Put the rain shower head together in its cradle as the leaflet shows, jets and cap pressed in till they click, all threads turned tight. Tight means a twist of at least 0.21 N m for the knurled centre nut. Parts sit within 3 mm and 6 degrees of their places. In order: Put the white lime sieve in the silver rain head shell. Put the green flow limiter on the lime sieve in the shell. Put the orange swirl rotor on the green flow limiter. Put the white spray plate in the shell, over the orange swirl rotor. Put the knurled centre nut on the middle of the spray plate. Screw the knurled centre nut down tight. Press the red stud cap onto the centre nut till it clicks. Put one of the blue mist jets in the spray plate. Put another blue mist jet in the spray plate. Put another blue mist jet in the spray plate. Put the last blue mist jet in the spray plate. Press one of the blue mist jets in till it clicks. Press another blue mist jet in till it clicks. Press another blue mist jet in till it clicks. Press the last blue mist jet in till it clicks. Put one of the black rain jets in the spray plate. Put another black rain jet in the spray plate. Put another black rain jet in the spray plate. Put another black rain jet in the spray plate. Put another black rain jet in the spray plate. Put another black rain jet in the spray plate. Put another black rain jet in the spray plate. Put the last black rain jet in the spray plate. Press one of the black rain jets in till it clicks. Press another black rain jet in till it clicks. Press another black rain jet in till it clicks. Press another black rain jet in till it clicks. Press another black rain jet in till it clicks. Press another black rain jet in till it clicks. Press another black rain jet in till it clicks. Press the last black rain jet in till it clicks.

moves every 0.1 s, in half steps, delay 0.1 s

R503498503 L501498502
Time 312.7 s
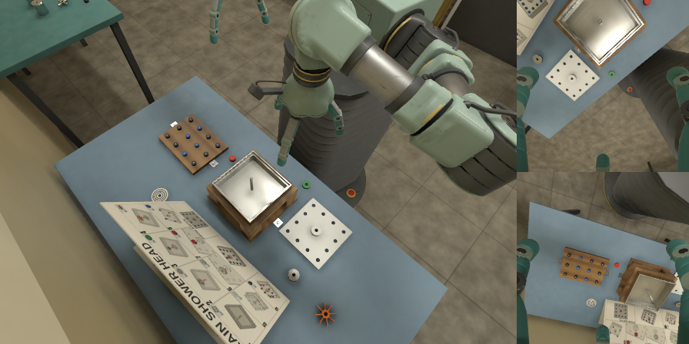C561 R478608422500600500553500415142t500418647i571541647m429541647e451572482 L518619345500600500447500585142t500582647i571459647m429459647e574580309

B502500505
B506502518
L501498502 B511504536
B516506552
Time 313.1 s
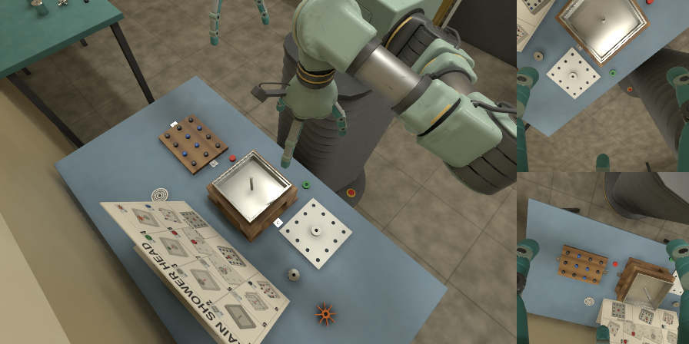C561 R478608419500600500556500417142t500418647i571541647m429541647e449572479 L520619343500600500444500583142t500582647i571459647m429459647e576580308

B519507563
B521507569
B521507569
B519507564
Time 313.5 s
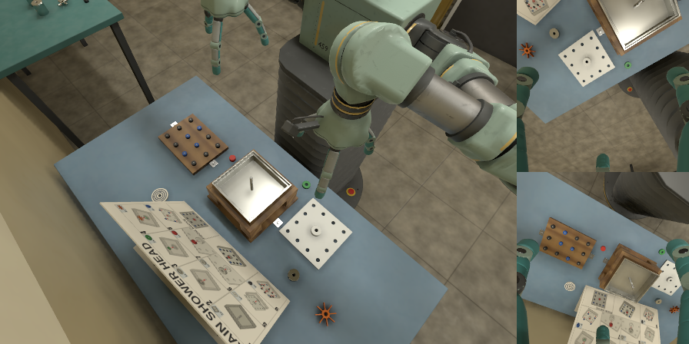C561 R479608394500600501569500428142t500418647i571541647m429541647e441572452 L534619328500600501430500572142t500582647i571459647m429459647e594580305

R504496507 B516506553
B511504537
B506502518
hold
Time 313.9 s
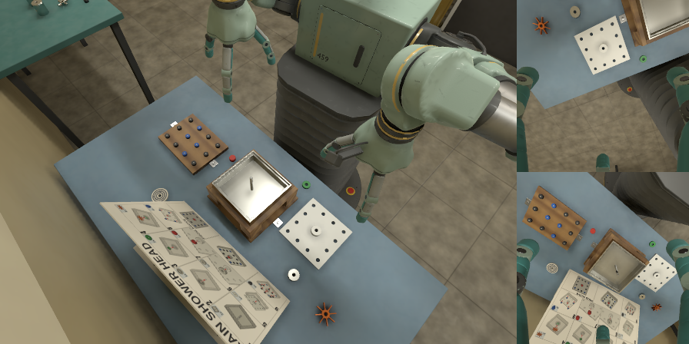C561 R484608377500600501579501438142t500418647i571541647m429541647e437572426 L547619318500600501421499562142t500582647i571459647m429459647e611580304

hold
hold
hold
hold
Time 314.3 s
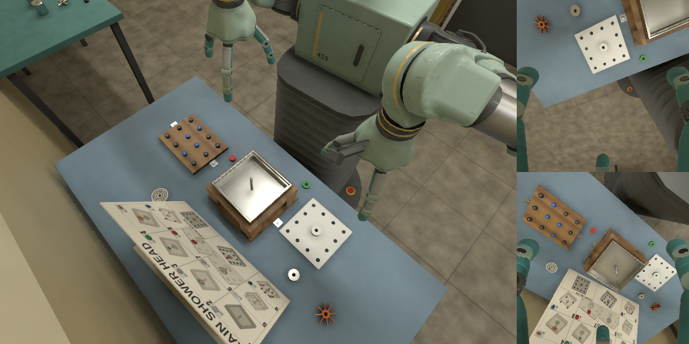C561 R483608378500600500579500438142t500418647i571541647m429541647e437572425 L546619320500600500421500562142t500582647i571459647m429459647e612580304

hold
hold
hold
hold
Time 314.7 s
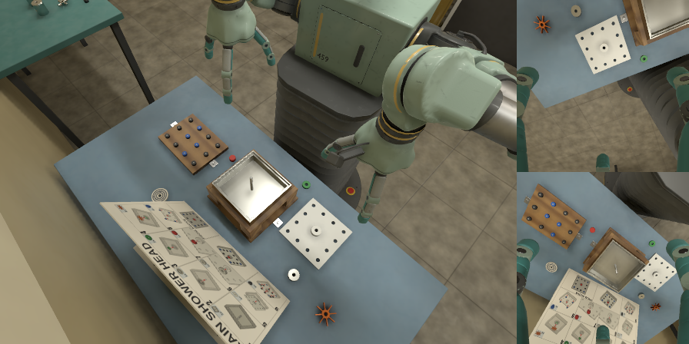C561 R483608377500600501579500438142t500418647i571541647m429541647e437572425 L546619319500600500421500562142t500582647i571459647m429459647e612580304

R491488499t500507500i494497500m506497500 L499506485500482500500t500493500i494503500m506503500
R479486491t500512500i490494500m510494500 L495516464500460500500t500488500i489506500m511506500
R451510474t500511500i490494500m510494500 L493536436500434500500t500489500i490506500m510506500
R425546460t500509499i491495499m509495499 L491550420500418500500t500491500i491506500m509506500
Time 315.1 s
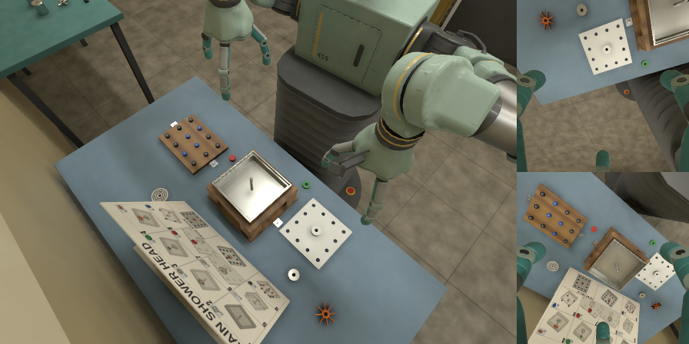C561 R482607377500600500579500438134t500425647i565538647m435538647e437571425 L546620317500600501416500555135t500575647i565462647m435462647e612581304

R401580448t500506500i491495500m509495500 L490562412500406500500t500494500i490506500m510506500
R391598443t500505500i490495500m510494500 L487566409498402501500t500495500i490506500m510506500
R389608444t500505500i490494500m510494500 L487568409497402499500t500495500i490505500m510505500
R391614445t500507500i490494500m510494500 L489568408497404499500t500493500i490505500m510505500
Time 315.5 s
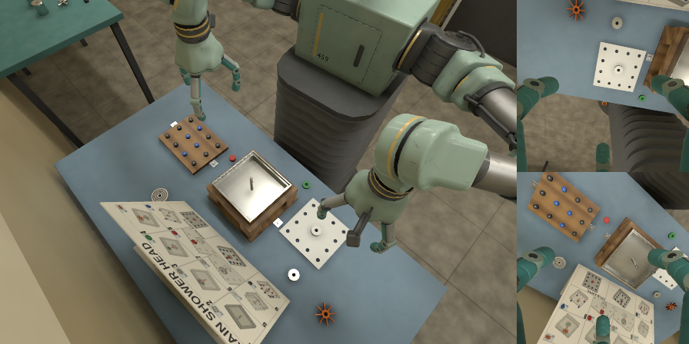C561 R465620367501600501579500438107t500435647i552530647m448530647e433578427 L544631300500600501400500499106t500565647i552470647m448470647e612589302

R394618446t500508500i490494500m510494500 L491570409498404501500t500492500i490506500m510506500
R394620446t500508500i490494500m510494500 L491572409498402501500t500492500i490506500m510506500
R398622447t500508500i490494500m510494500 L491574409498402501500t500491500i490506500m510506500
R401624448t500508500i496497500m504498500 L489574408498404501500t500491500i496503500m504503500
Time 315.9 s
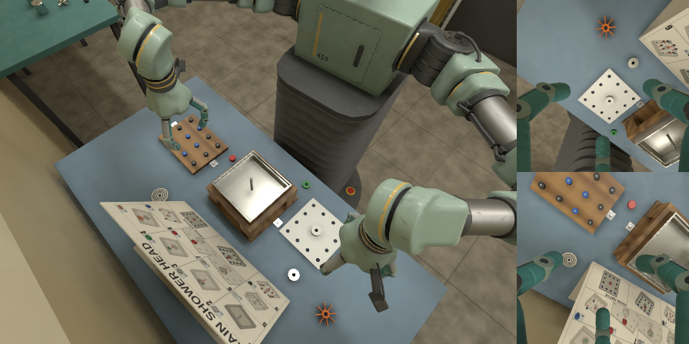C561 R447640358501600501579500438082t500445647i540523647m460523647e430590426 L542644284500600501416500445083t500555647i540477647m460477647e610597300

R404628451t500509500i496498500m504498500 L489572414498408501500t500491500i495503500m505503500
R407632452t500511500i498499500 L490568423498416501500t500489500
R414636454t500503500i493496499m507496499 L494556440498436501500t500497500i494503499m506503499
R422638459t500512498i482489495m518489495e516560462 L496542461498456501500t500488497i482510494m518510494e469538497
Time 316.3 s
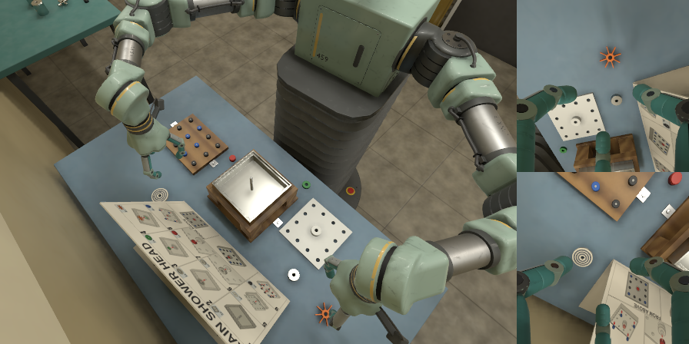C561 R431662349501600501579500438067t500456647i535521647m465520647e430602421 L540656270500600500455500411066t500543647i535480647m465480647e605606298

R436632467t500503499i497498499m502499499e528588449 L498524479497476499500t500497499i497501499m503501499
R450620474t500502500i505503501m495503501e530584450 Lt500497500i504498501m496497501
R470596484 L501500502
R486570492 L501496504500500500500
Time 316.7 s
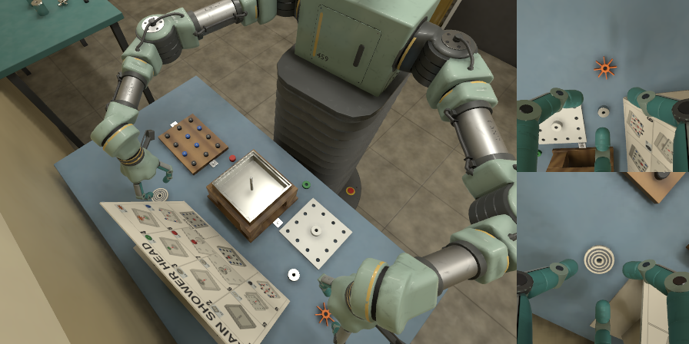C561 R420684343501600501579500438058t500460646i531518646m469518646e433615413 L540661265500600500469500405056t500539646i530483646m470482646e602611298

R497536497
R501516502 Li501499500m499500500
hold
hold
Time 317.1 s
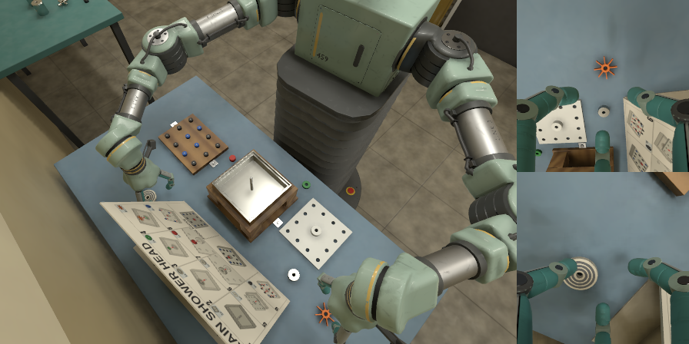C561 R418691342500600501579500438063t500460646i534520647m466520647e436621410 L540661265500600500469500405061t500539646i533481647m467480647e602611298

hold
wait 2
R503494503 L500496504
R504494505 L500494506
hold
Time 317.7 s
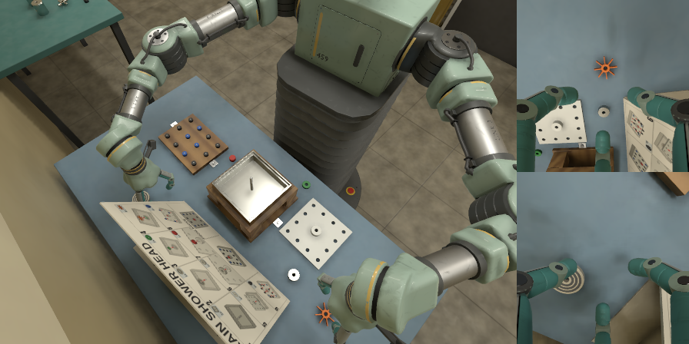C561 R418691342500600500579500438064t500460646i534520647m466520647e435621411 L540661265500600500469500405061t500539646i534481647m466481647e602611298

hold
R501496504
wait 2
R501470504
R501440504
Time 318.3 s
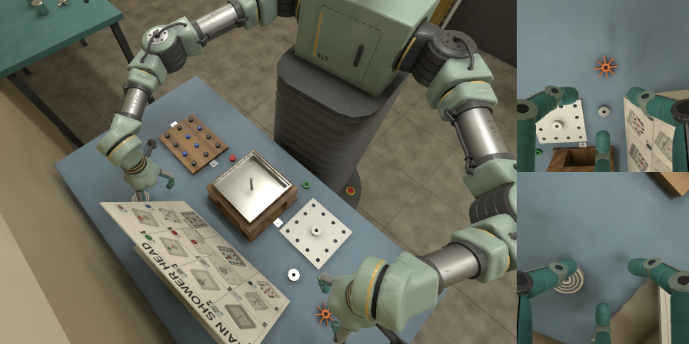C561 R419691342500600500579500438064t500460646i534520647m466520647e435621411 L540660266500600500469500405061t500539646i534481647m466481647e602610298

R501400502
R501374502
R501358504
R501352504
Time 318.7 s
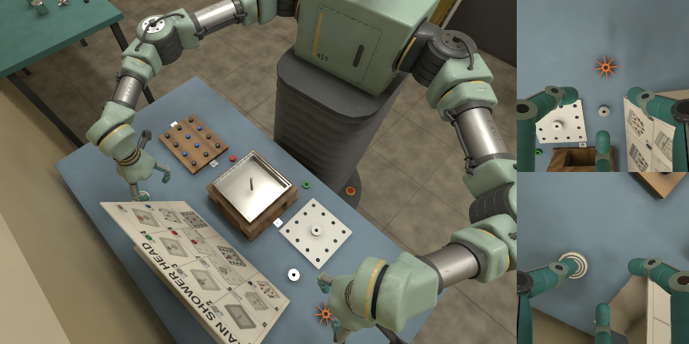C561 R418681342500600500579500438064t500460646i534520647m466520647e434613412 L540660266500600500469500405061t500539646i534481647m466481647e602610298

R501350504
R501352504
R503356503
R503368503
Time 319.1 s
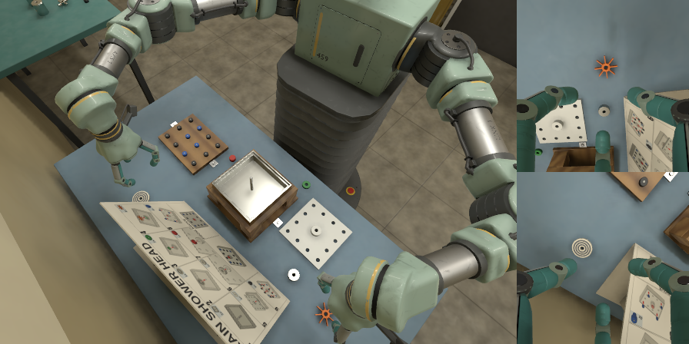C561 R418653343500600500579500438064t500460646i534520647m466520647e435598412 L540660266500600500469500405061t500539646i534481647m466481647e602610298

R501392504
R501422504
R501454504
hold
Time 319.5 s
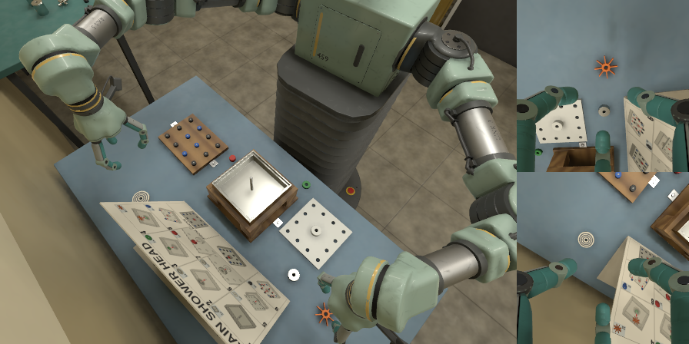C561 R418634343500600500579500438064t500460646i534520647m466520647e439586410 L540660266500600500469500405061t500539646i534481647m466481647e602610298

hold
hold
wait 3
R502500506
hold
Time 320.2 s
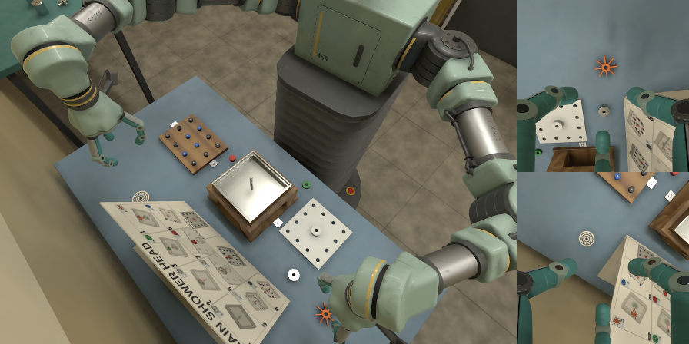C561 R418631343500600500579500438064t500460646i534520647m466520647e440584409 L540660266500600500469500405061t500539646i534481647m466481647e602610298

hold
hold
B500500501
B499497511
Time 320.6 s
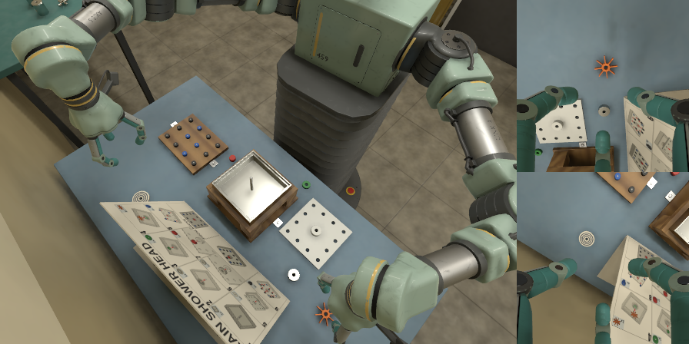C561 R418631343500600500579500438064t500460646i534520647m466520647e439584410 L540660266500600500469500405061t500539646i534481647m466481647e602610298

B498492528
B498487543
B498486546
B498489537
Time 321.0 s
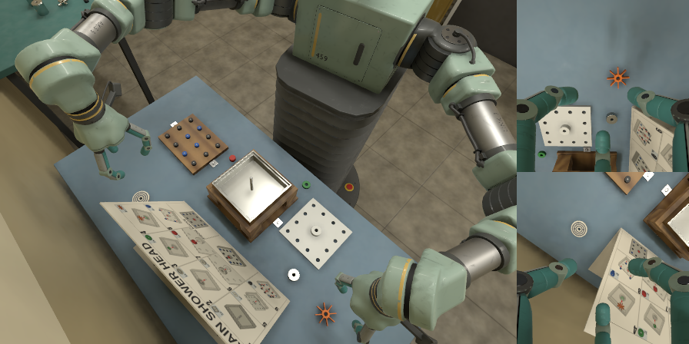C561 R424631333500600500584500445064t500460646i534520647m466520647e439584404 L552660267500600500477500403061t500539646i534480647m466481647e609610303

B498494520
hold
hold
hold
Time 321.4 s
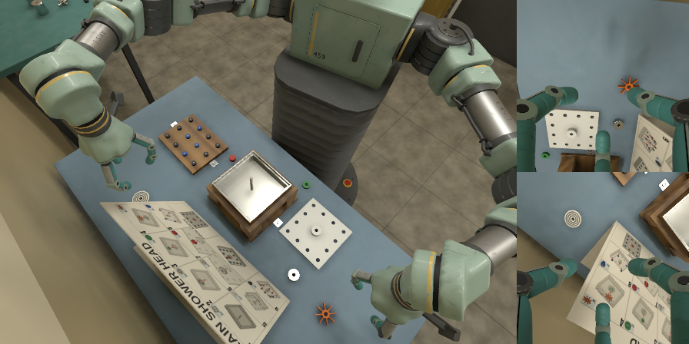C561 R428631329500600500586500449064t500460646i534520647m466520647e440584397 L558660269500600500482500402061t500539646i534480647m466481647e616611309

hold
hold
hold
R492488510500490500500
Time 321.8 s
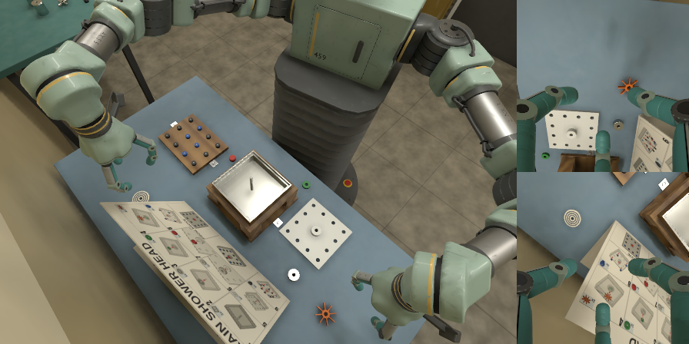C561 R428632328500600500586500450064t500460646i534520647m466520647e440584398 L558660268500600500482500402061t500539646i534480647m466481647e616610309

R481486515500478500500
R455508527500452500500
R433544538498428500500
R418588546498414500500
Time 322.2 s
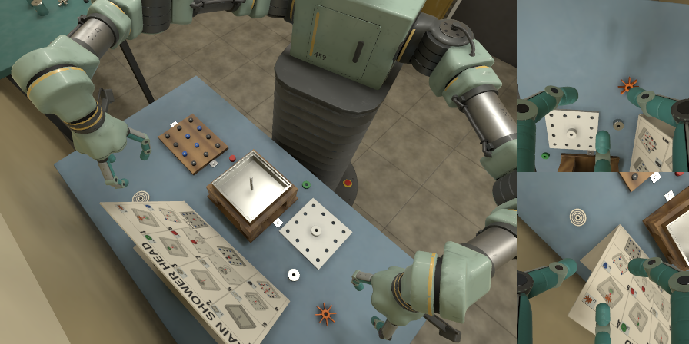C561 R424631330500600501593500464064t500460646i534520647m466520647e439583398 L559660268500600500482500402061t500539646i534480647m466481647e616610309

R418618546500414500500
R429640539500424500500
R444652532500438500500
R458660524498452500500
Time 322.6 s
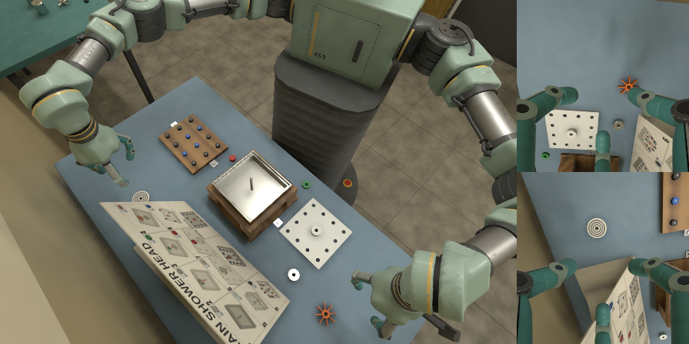C561 R410651337500600501599500512064t500460646i534520647m466520647e432593404 L558660269500600500482500402061t500539646i534480647m466481647e616610309

R472662519498466500500
R481652515498478500500
R490634510500486500500
R496604507
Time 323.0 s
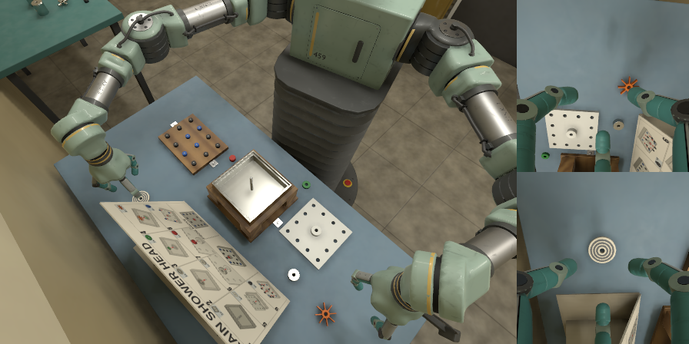C561 R405678340500600500595500531064t500460646i534520647m466520647e429609406 L558660269500600500482500402061t500539646i534480647m466481647e616610309

R501572504
R503540503
R503516503
hold
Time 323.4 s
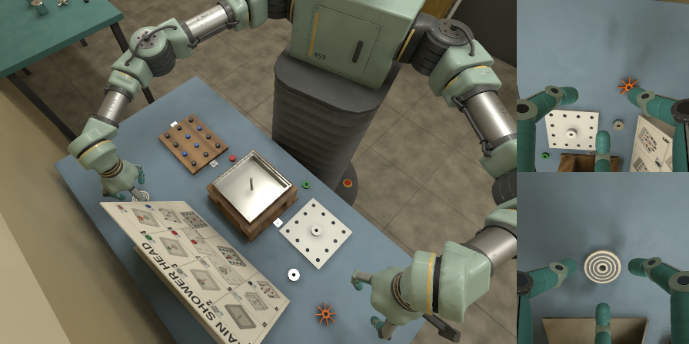C561 R404691340501600501594499534064t500460646i534520647m466520647e430618405 L558660268500600500482500402061t500539646i534480647m466481647e616610309

hold
hold
hold
R503496503
hold
R503494503
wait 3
